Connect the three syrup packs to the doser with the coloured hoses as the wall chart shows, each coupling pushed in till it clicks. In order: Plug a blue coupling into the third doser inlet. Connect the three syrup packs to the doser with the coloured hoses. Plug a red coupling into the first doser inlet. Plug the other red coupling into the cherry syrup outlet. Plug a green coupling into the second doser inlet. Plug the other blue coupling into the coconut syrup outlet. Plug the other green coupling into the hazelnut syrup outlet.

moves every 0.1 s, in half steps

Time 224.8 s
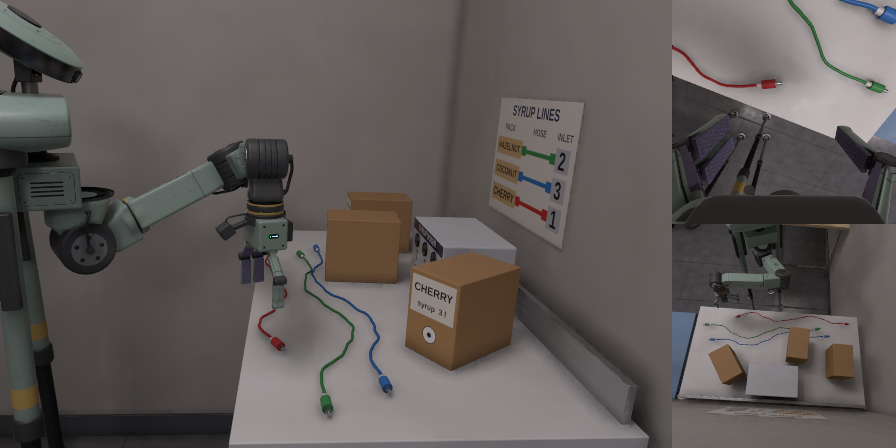C514 R471592476500600500546500411120e442547560

hold
B502502497
B506508488
B511516476
B516523465
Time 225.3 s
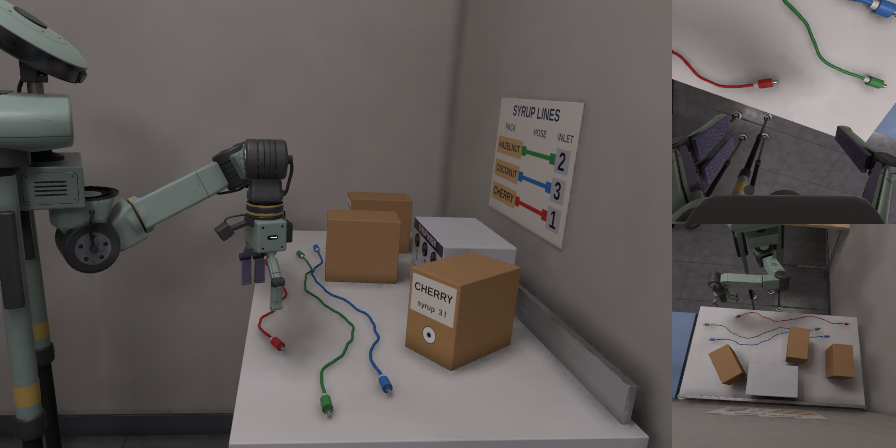C514 R471592474500600500542500409120e445547560

B521530455
B524533449
B527536445
B527536444
B526535446
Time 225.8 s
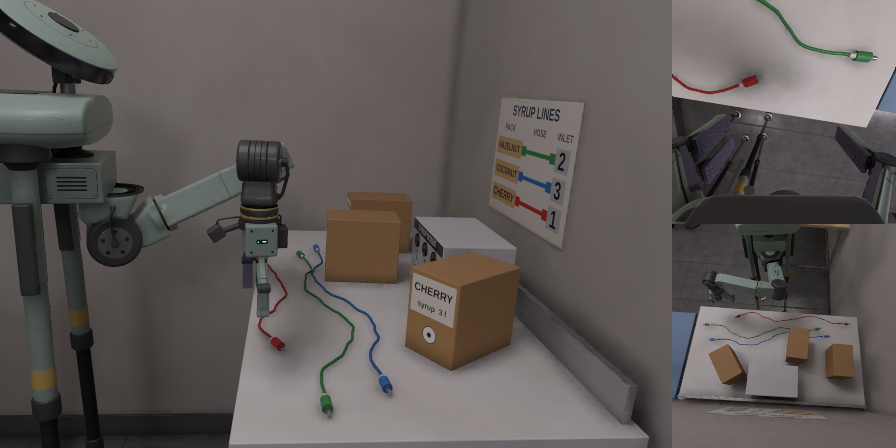C514 R469592467500600500523500403120e460547556

B524532451
B520528457
B516522466
B510514477
B505507489
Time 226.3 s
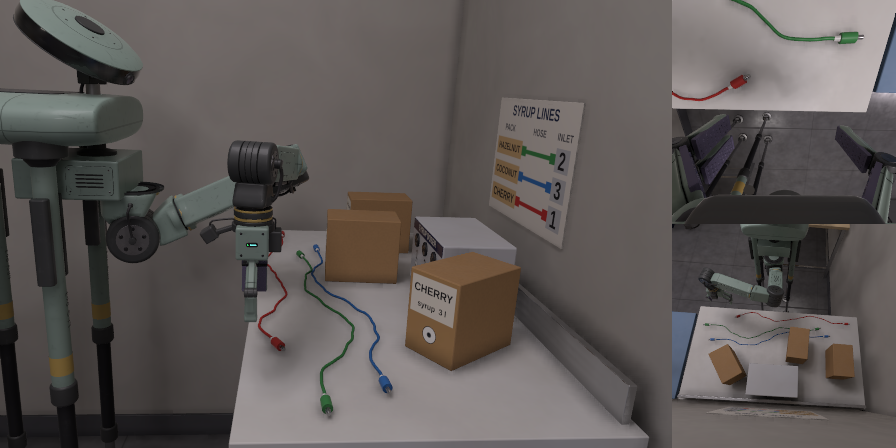C514 R468592463500600500510500400120e472547552

hold
hold
hold
hold
R479494492490496512460
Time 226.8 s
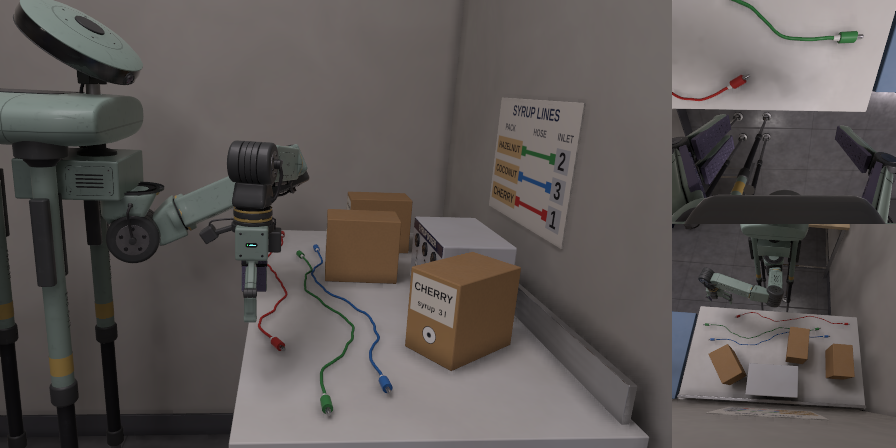C514 R467592463500600500510500400120e472547552

R455488483478490525460
R434474475468482539460
R421454464460474551460
R423434457458470559460
R428416454457466562460
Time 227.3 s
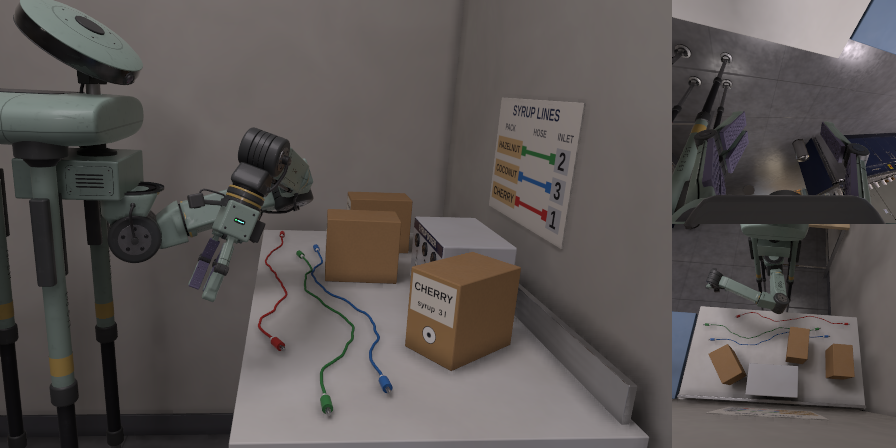C514 R448580453463585462537476410087e475559560

R444402455459464563460
R461392453463462564460
R484386456466462565460e502540523
R503382459468460566466
R525384464470458566500
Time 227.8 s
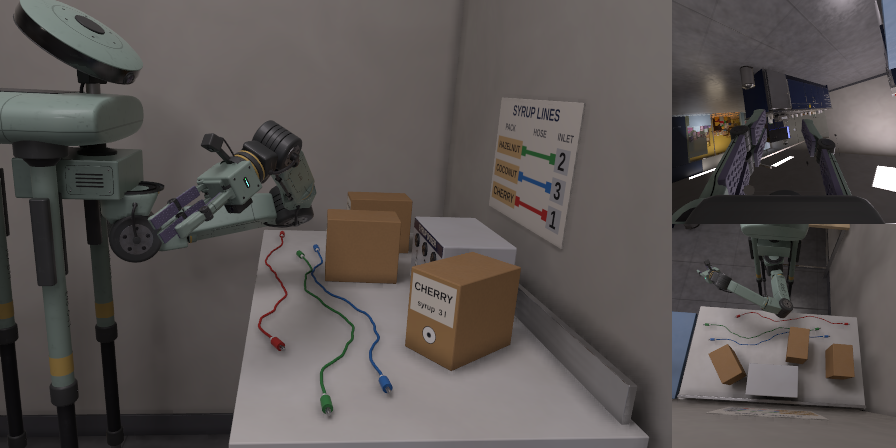C514 R442552443447543427575484436046e476570567

R542386469473458565500
R566392473476458568500
R581402480478458569500
R596416486480458567500
R609428492483460566500
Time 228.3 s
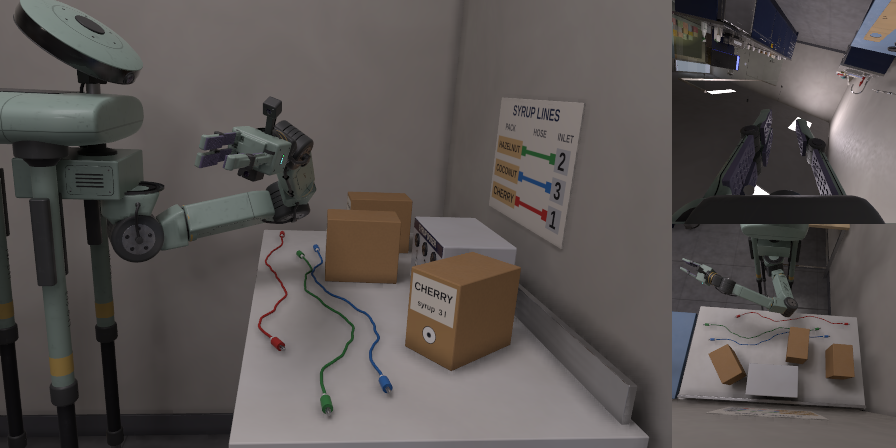C514 R463523436473494404590533473030e473570574

R621444498485460566500
R626462503487460565500
R633480509489458568500
R635496514491458568500
R634516518493460567500
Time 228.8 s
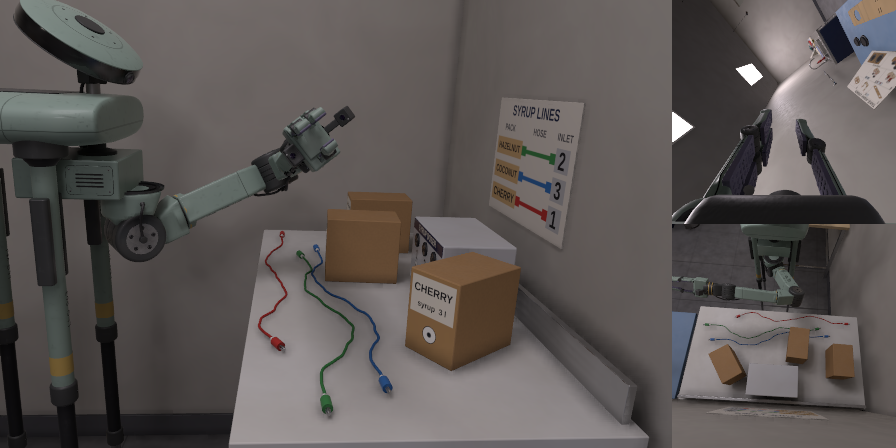C514 R498516438518481404559580495030e464552581

R629530521496462565500
R600534521498468551500
R572534519501476540500
R558534515501480534500e473454486
R556534514501480532500e489476486
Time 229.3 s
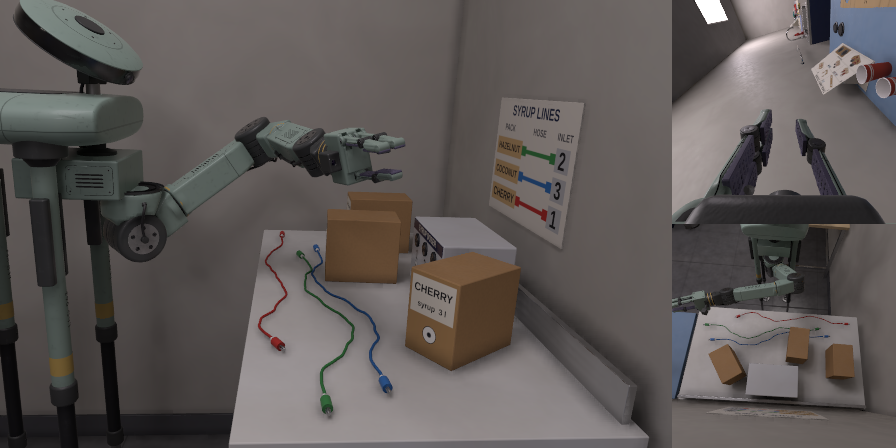C514 R519524442544491411524597503030e455535579

R554540514501480534500e499490489
R550546515503482534500e503494490
R549550516502480536500e503496488
R551558519503478540500e506498487
R555580524504474551500e509502484
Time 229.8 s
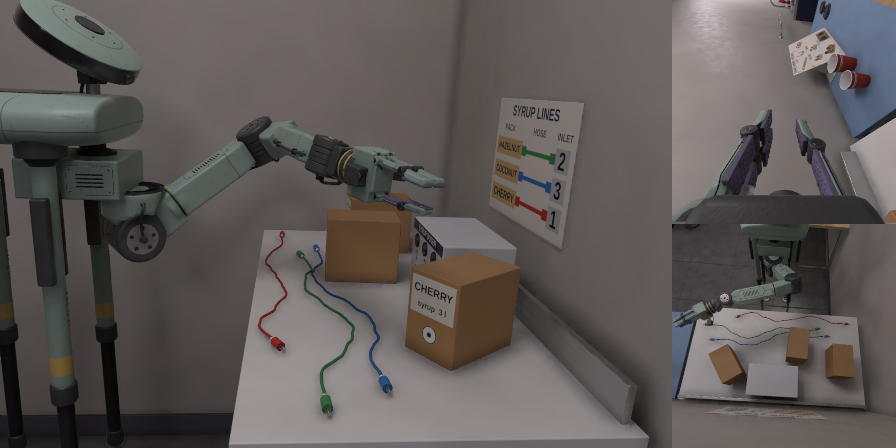C514 R535539448561513422485599505030e456534576

R556604531507470562500e524520482
R546620534510466567500e544554486
R528626531511468570500e559584484
R510628530513468570500e557590475
R493630531515468569500e543562467
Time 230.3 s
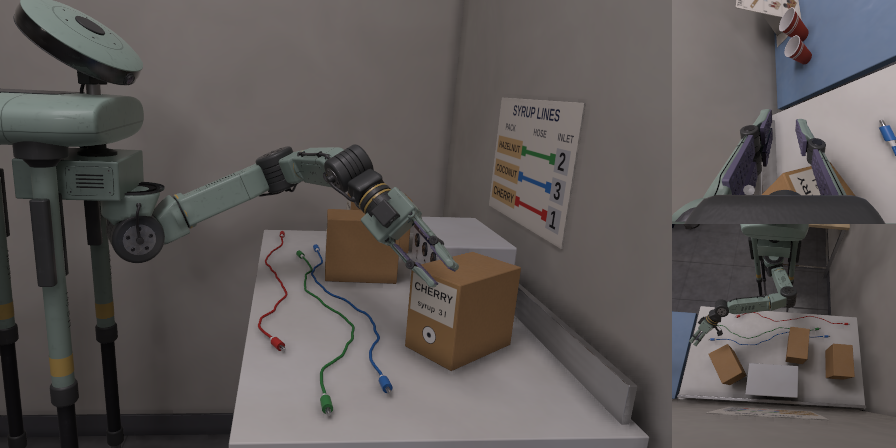C514 R543573457558560445427569499030e468550572

R475624530519468570500e526526460
R461612528522470569500e520510454
R447600524524474569500e518510451
R439586522523476565500e518512451
R443560517520480552500e514510458
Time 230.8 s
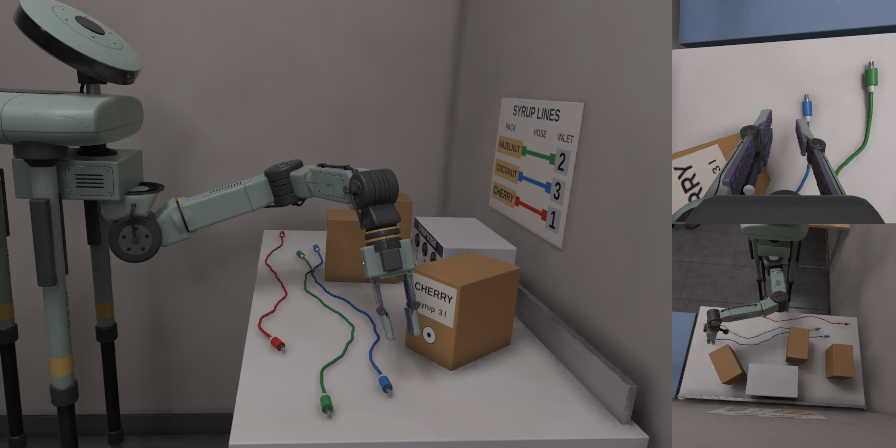C514 R532599463523592468403520488030e474556560

R453540511517486540500e511508464
R471522506512492524500
R487510502507496512500
R495504503
hold
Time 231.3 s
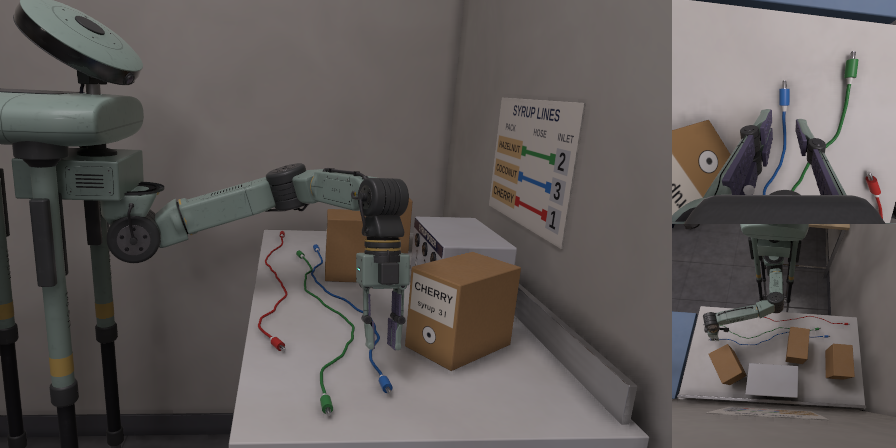C514 R524605465504597478402500481030e476557555

R500500500
hold
R501504496
R503518484
R504534472
R504544472500502500500
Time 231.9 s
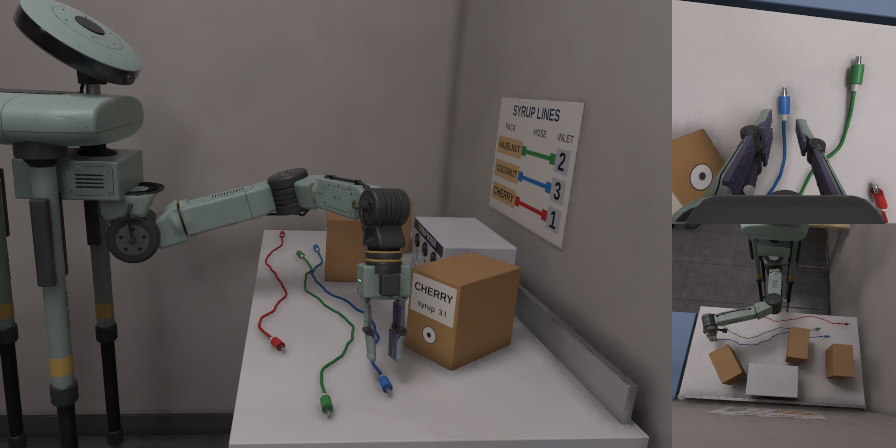C514 R525611461504597478402500482030e477559552

R504546478
R503538490e503512497
R500532494
R501518498
R500508500
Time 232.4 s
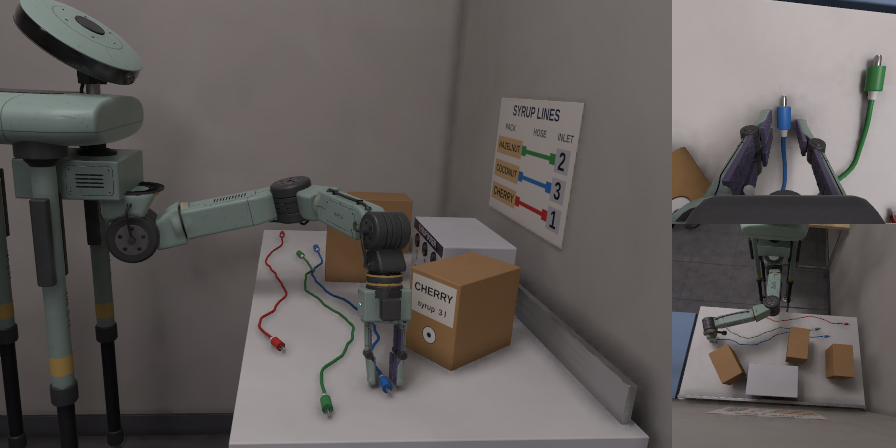C514 R525619458504597478402500482030e478564550

hold
hold
R500500500500500500470
hold
hold
hold
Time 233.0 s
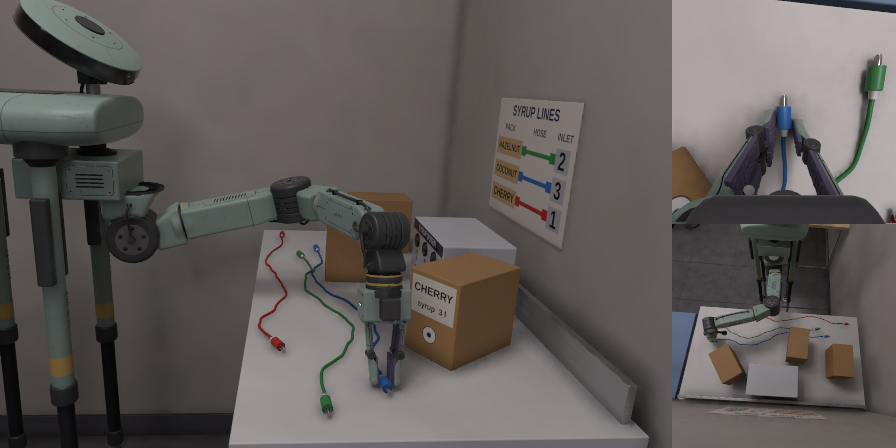C514 R525619458504597478402500482018e478564550

R500500500
hold
hold
hold
R499494502
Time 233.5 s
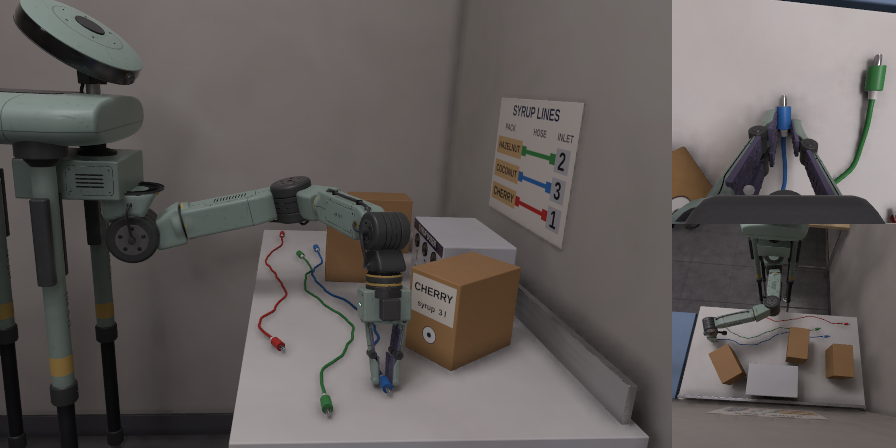C514 R525619458504597478402500482017e478564550

R500468506500496500500
R500438513500490500500
R498410529500480500500e482448518
R497396545498470499500e475442535
R500392558492466498500e479466552
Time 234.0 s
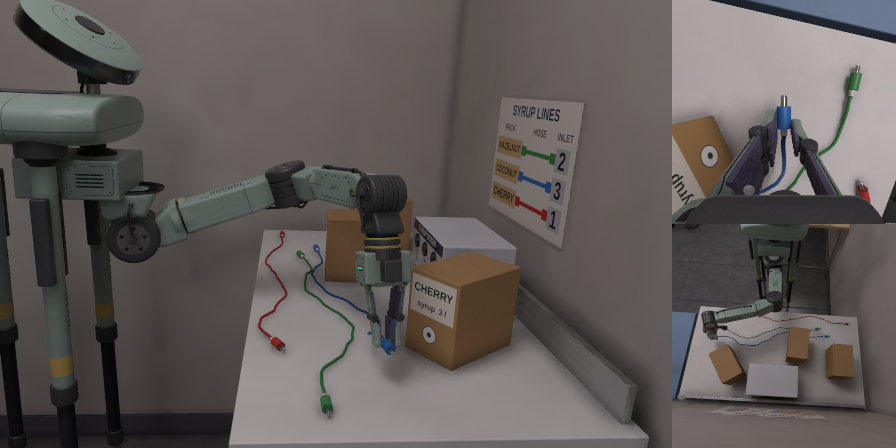C514 R525601464508597478405501468017e475554555

R501402569488464497500e480492567
R502418578483462493500e476500583
R505428585481460488500
R507442592482458489500
R507458598486456490500e461512584
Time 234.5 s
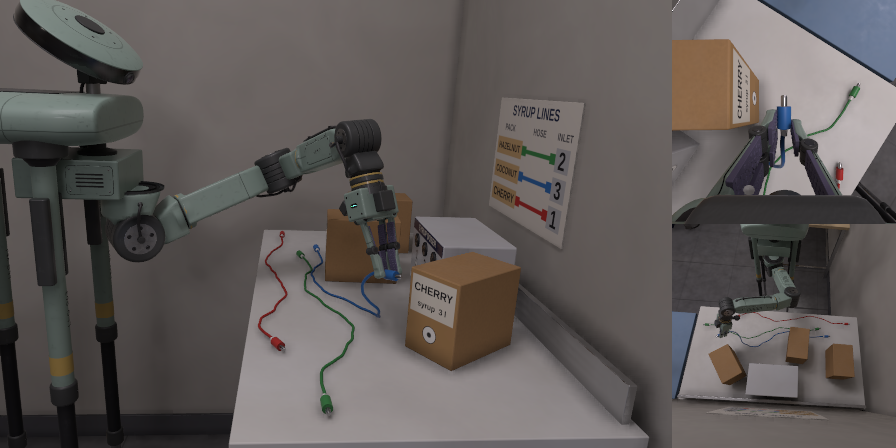C514 R525579484524592470421501439017e465551578

R509476605492454493500
R514496610498452499500
R515516606504454507500e462492545
R516532603509456513500e470490531
R519550599510456517500e482498520
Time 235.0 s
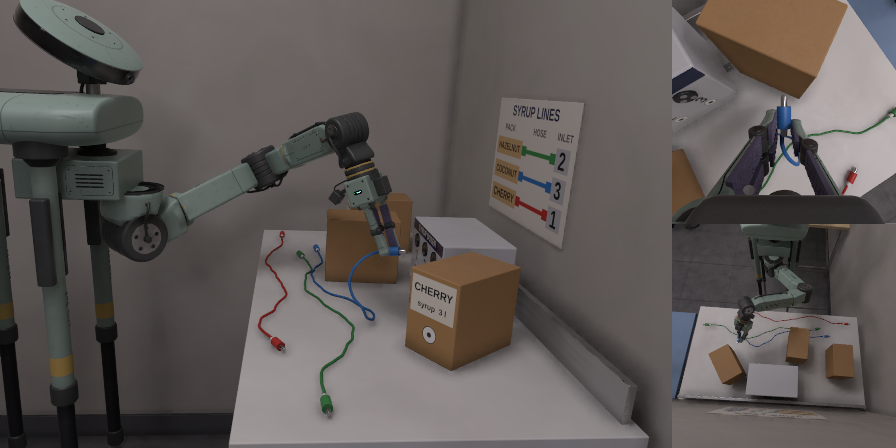C514 R528577513536591481454499411017e455552594

R521562593508458521500e492506512
R527574587507458521500e500516508
R532580578505462518500e504522507
R538584569503464511500e508530507
R543576554501468504500e510530503
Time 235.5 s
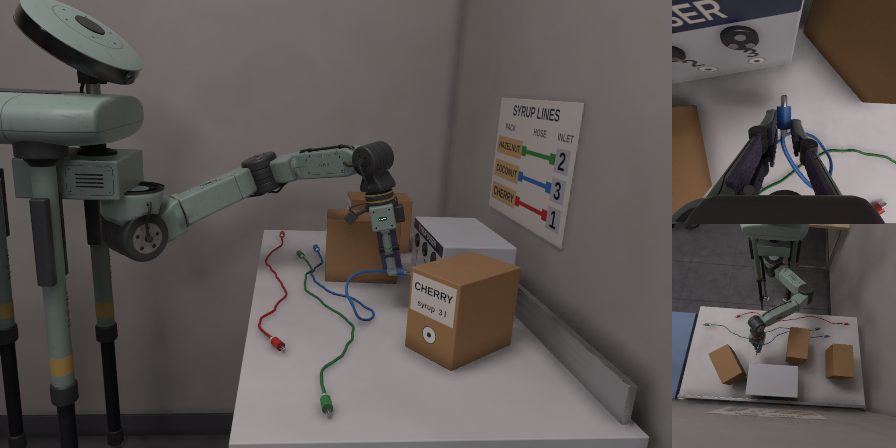C514 R535596537523597497492499400017e455558597

R545562538502476501500
R541538522501486498500
R528518510501494498500
R516506503
hold
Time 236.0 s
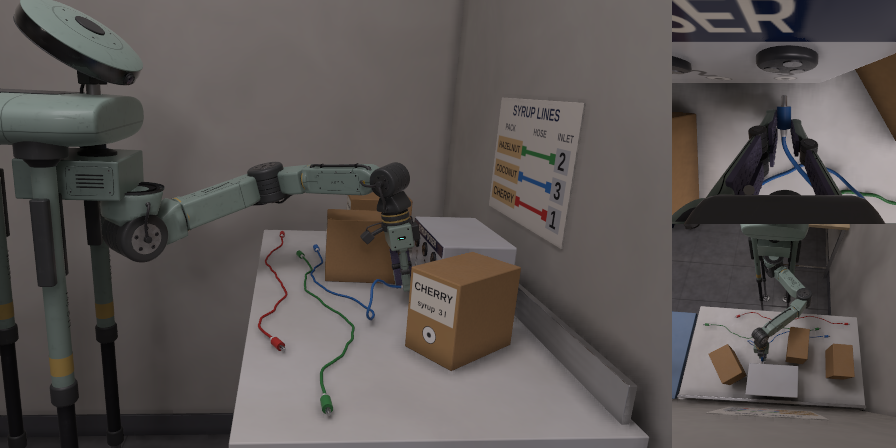C514 R546609545522598502508500400017e459563595

hold
hold
R502500501
R510500501
R519498499
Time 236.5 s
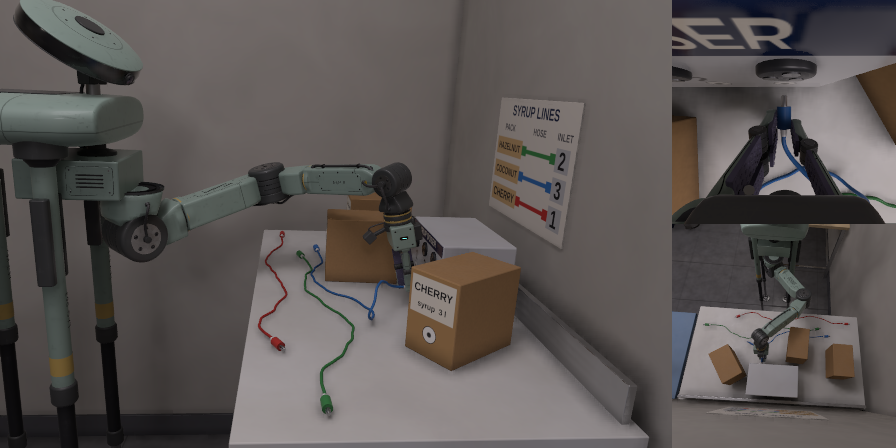C514 R547608545522597502508500400017e459563594

R521498500
R516500501
R512500501
R512500501
R515500500
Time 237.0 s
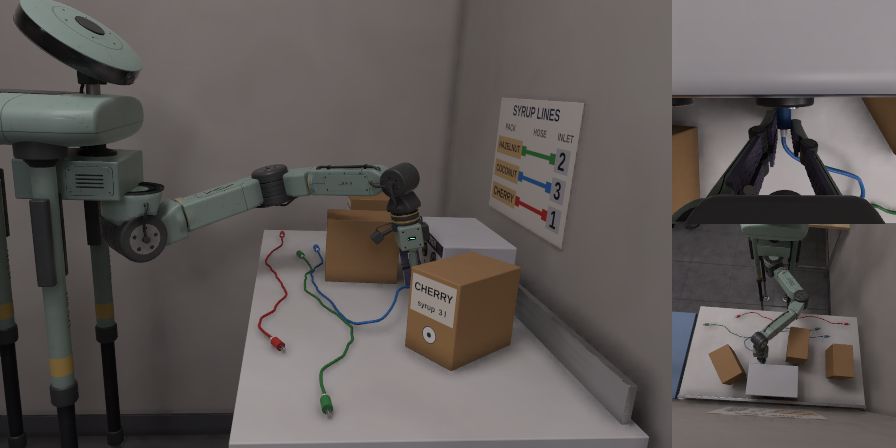C514 R551608545522597502507500400017e462563591

R518500501
R525500501
R527500501e508498486
R529500502e508496488
hold
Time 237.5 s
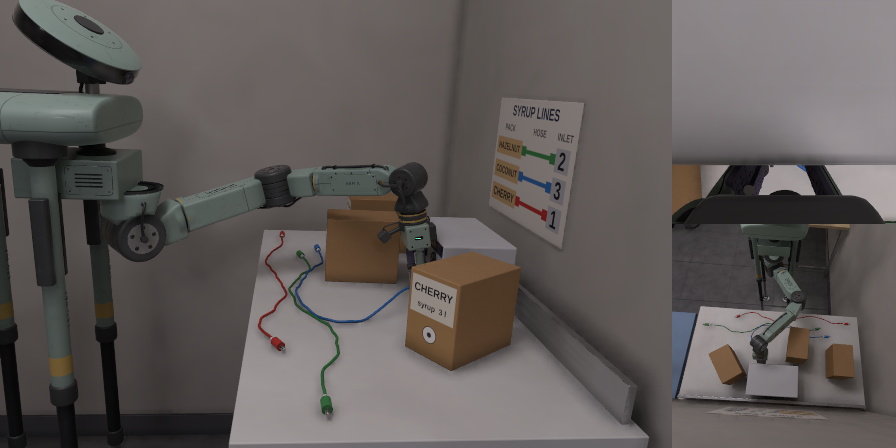C514 R554608545520598502508500400017e464563587

R506500502
R494502500
R492502500
R494500500
hold
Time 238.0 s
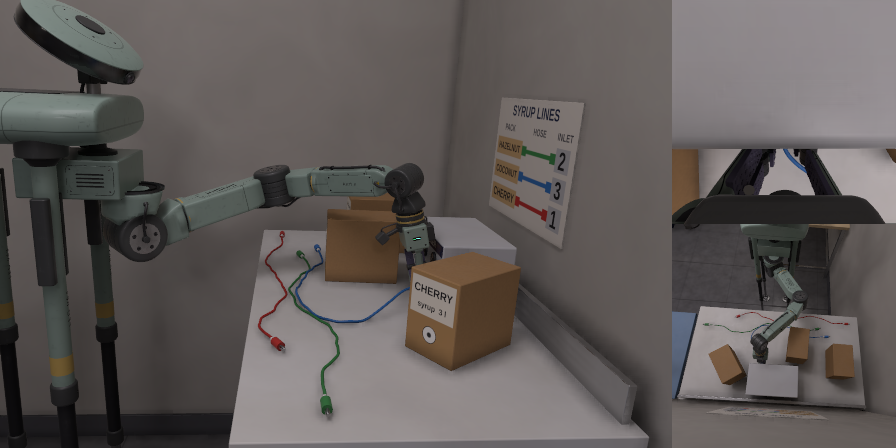C514 R554608545523597502508500400017e463563589

hold
hold
R500500500500500500500
hold
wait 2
R498498499500500500513
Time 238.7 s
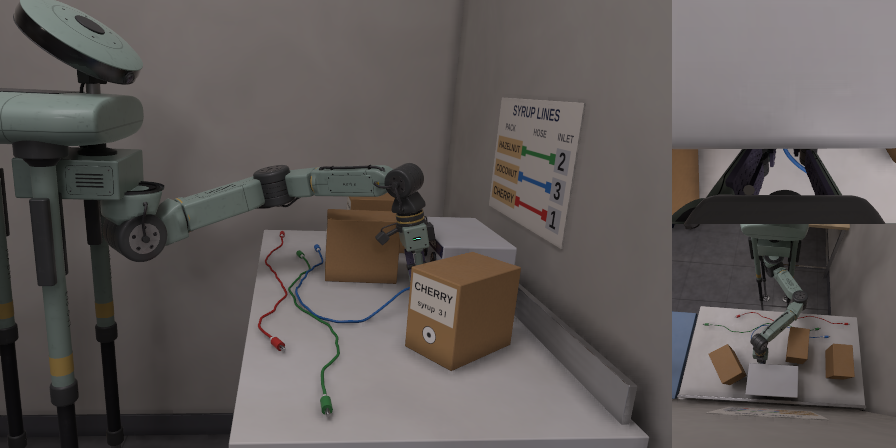C514 R554608545523597502507500400017e463563589

hold
hold
R500500500
hold
hold
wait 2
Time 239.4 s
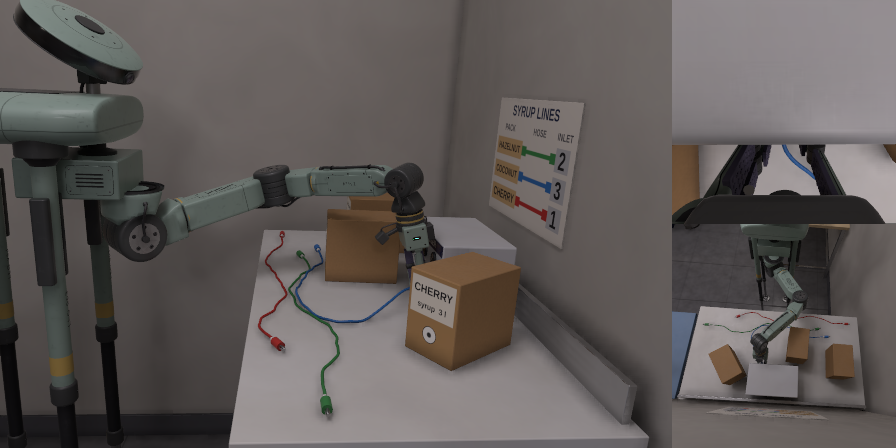C514 R554608545523597502507500400030e463563589

R487476502499492502540
R473454507499484504540
R464444517499468504540
R461450526499452504540e479460508
R459458532498444506540e476460510
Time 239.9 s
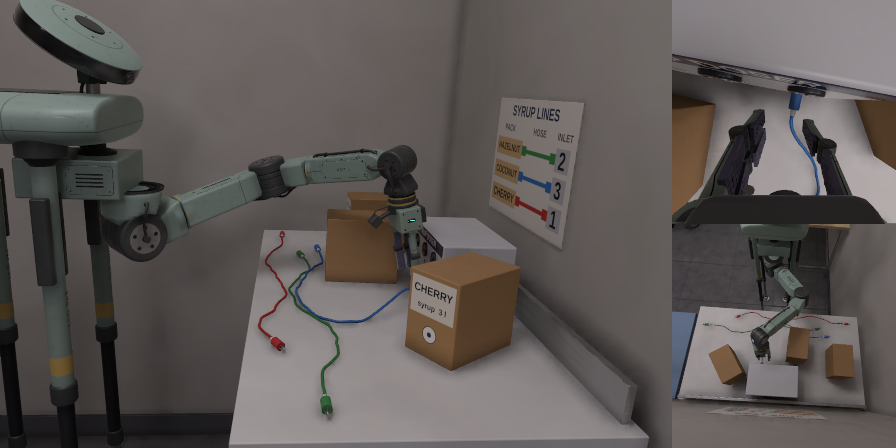C514 R548599548521598505525499403048e459557591

R460468538498444506500
R462472539498444506500
R463474541498444506500
R463474541496444505500e476474512
R465472542497444503500
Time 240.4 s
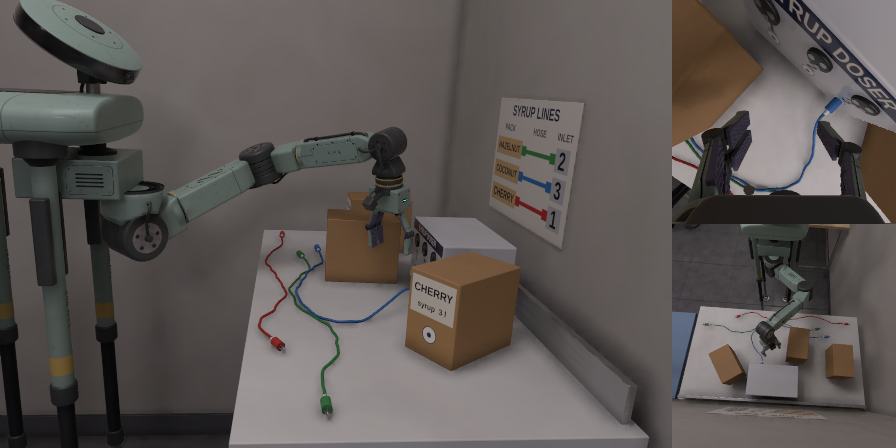C514 R536590559511599512575500434084e453550595

R465468542497444503500
R465466540495444503500
R468464539495444503500
R468460539495444503500e475474507
R471466535496444501500e476474505
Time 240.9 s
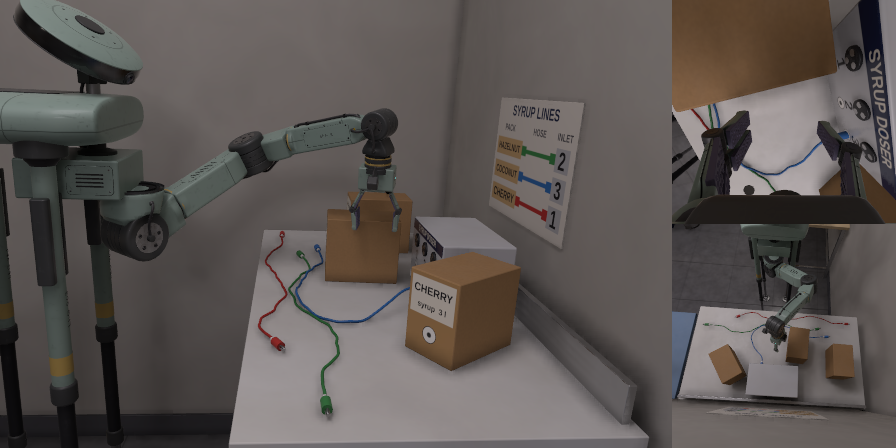C514 R528581569503599511597499477084e446544598

R475482528496446501500e479484508
R484516520496460501500e485500514
R492548512498478501500
R496572505499490502500
R498580501
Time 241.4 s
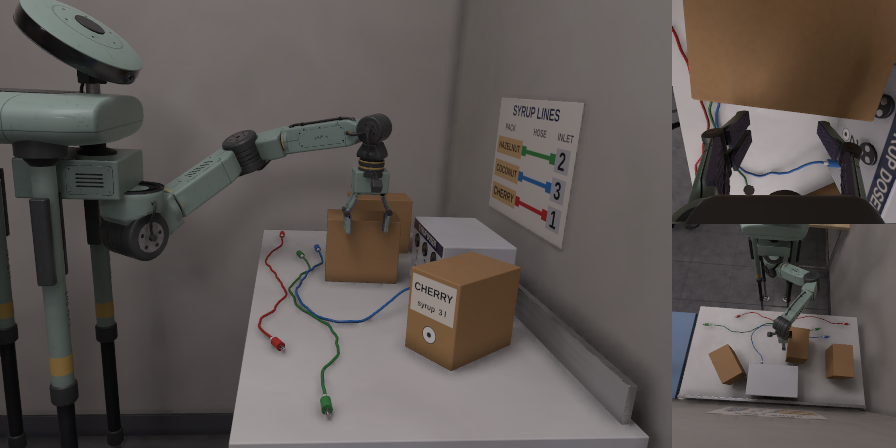C514 R523584575499600508599500514084e442546603

R499572502e494528519
R500558500
R501542498
R500530500
R500514500
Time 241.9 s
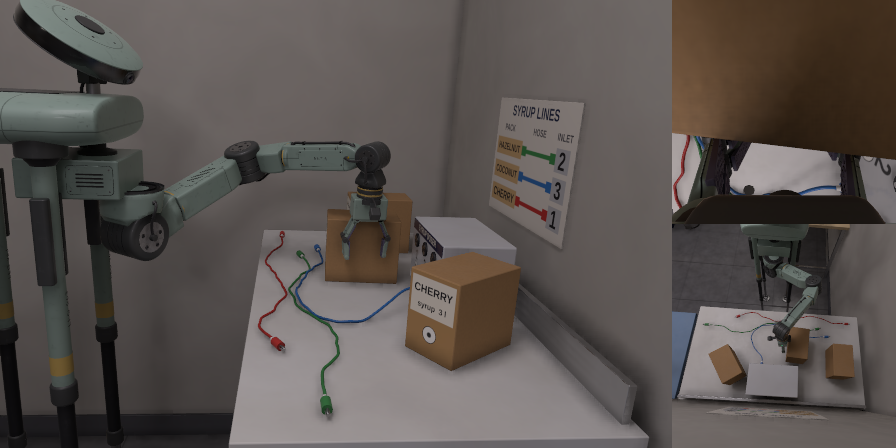C514 R523601575498600509599500514084e442552606

hold
hold
hold
R500500508
R499500516
R500500521
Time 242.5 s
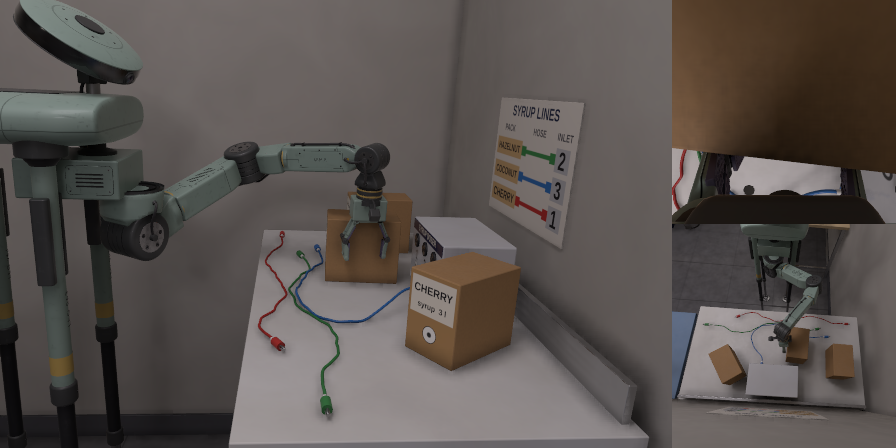C514 R522602577498600508599500514084e441552607

R502500523
R500500535
R501500552e485498510
R502500559
R500500550
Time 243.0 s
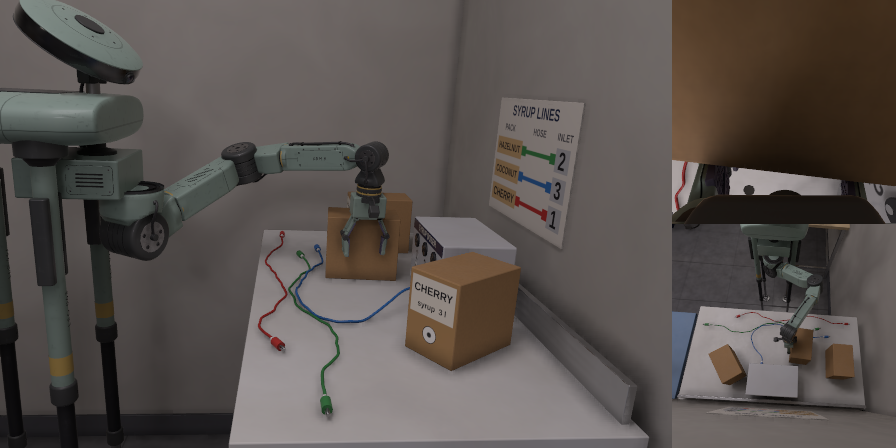C514 R523602585498600507599501514084e439553609

R498500535
R500500523
R500500506
R500500494
R500500492
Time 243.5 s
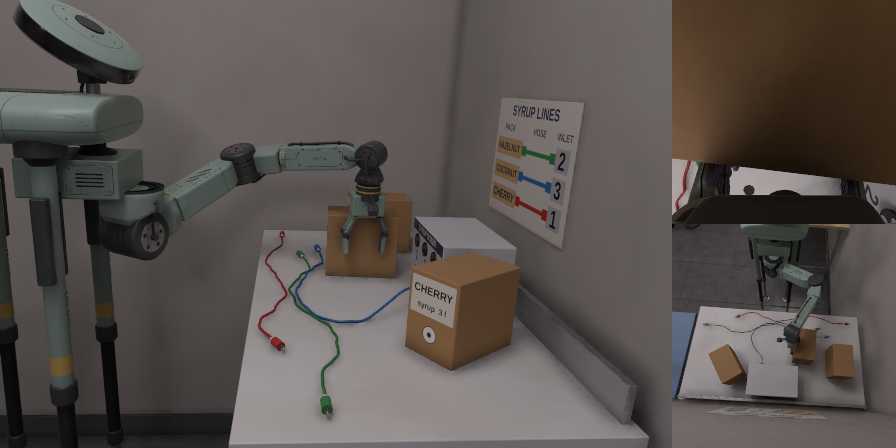C514 R522602588498600508599501514084e438553610

R500500494
hold
hold
hold
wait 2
R502500499
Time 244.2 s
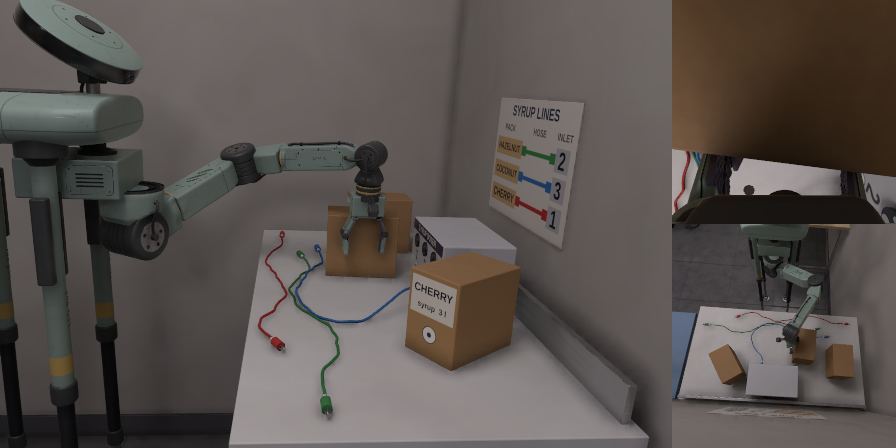C514 R523602587498600508599500514084e438553609

hold
hold
hold
R500470500500500500460
R500436500500500500460e498468485
R498404499500500500460e501452475
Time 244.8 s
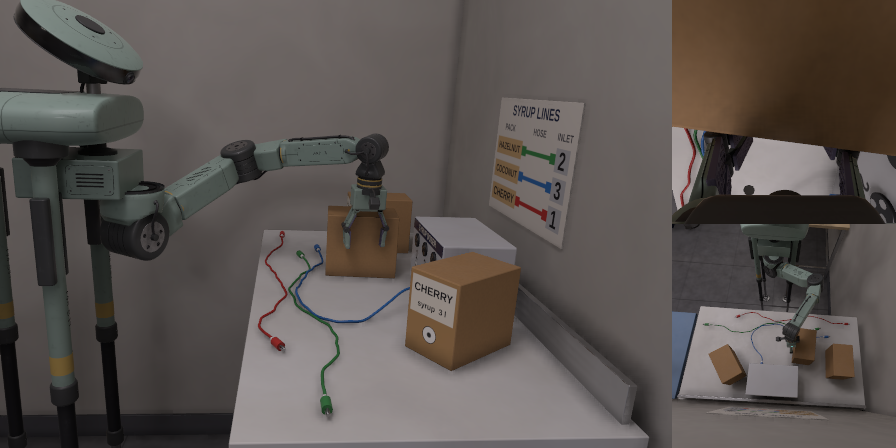C514 R523595587498600508599500514078e439550608

R497384503500500500460e503448470
R490374514502500501460e499448468
R480380527e491450472
R462406553504502499500e469460493
R444434579e448472514
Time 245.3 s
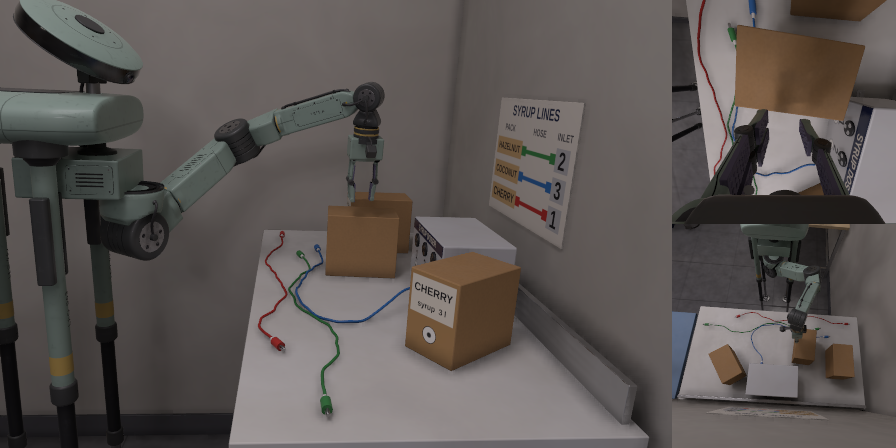C514 R518564593499600510599500514035e436537601

R430470596504502501500e434488533
R427498602506502502500e425500543
R427518602506502502500
R426528604506502502500e427532550
R427536600504502501500e432542549
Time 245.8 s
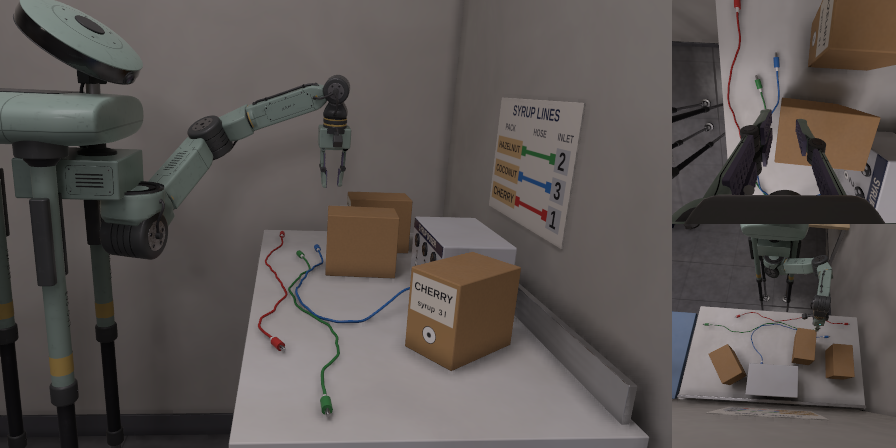C514 R498563620499599514599499511031e416539613

R427542600503502503500
R430548596503502503500
R433554595506502502500e428528525
R435558594e428520517
R433562593504502501500e433526516
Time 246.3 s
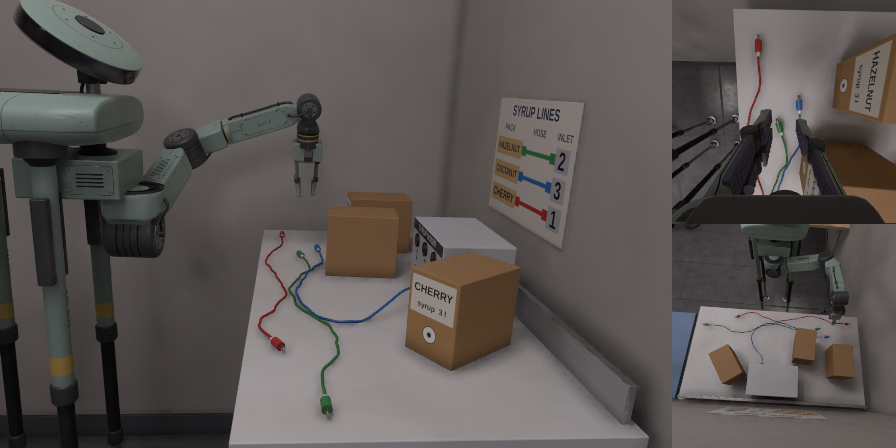C514 R479577647498598518600500510031e396548621

R437570588504502501500e439540518
R444576584504502499500e447544516
R450582577504502499500e454544514
R458580567504502501500e464542510
R470572552504500501500e475534507
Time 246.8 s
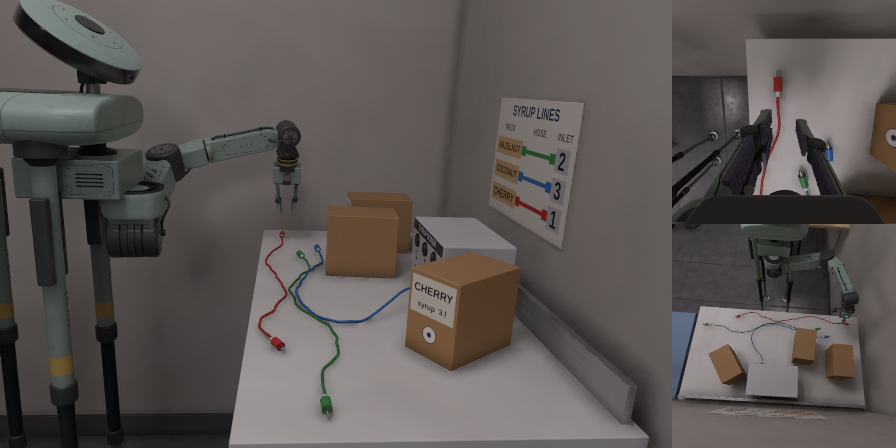C514 R464598669499598521600500507031e382559625

R481558536504500501500e484530506
R491534518
R497516510
hold
R500502500
